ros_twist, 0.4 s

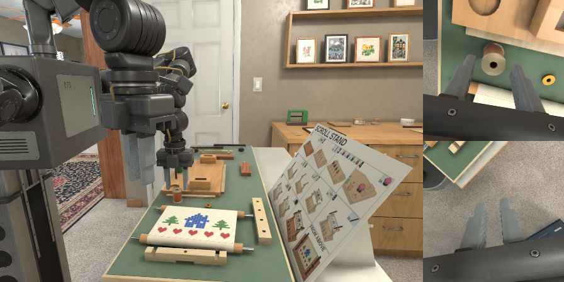R 400 -399 264, -1 0 -100, 79 -61 0, 18. L 415 -34 75, 0 0 -100, 99 -14 0, 45. Base. Camera 490 -741 399, 5 97 -24, 100 -6 -1

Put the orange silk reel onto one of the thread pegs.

right_twist: {linear: {x: 0.000, y: 0.000, z: 0.000}, angular: {x: 0.00, y: 0.00, z: 0.00}}
right_gripper: {position: 0.018}
left_twist: {linear: {x: 0.001, y: 0.000, z: -0.072}, angular: {x: 0.00, y: 0.00, z: 0.00}}
left_gripper: {position: 0.045}
cmd_vel: {linear: {x: 0.000, y: 0.000}, angular: {z: 0.000}}
